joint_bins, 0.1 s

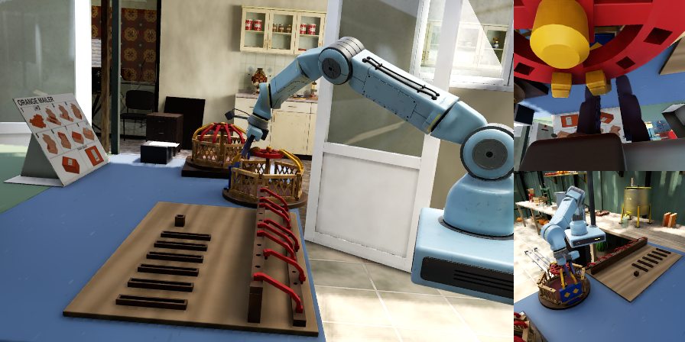R joints 9 60 -30 63 34 66 87, 733 -222 147, 32 15 -93, -41 91 1, 17. Torso joints 574. Base. Camera 188 1093 393, 35 -91 -21, -93 -37 7

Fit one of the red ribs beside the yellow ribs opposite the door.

128 126 127 126 124 133 129 59 128 128 128 128
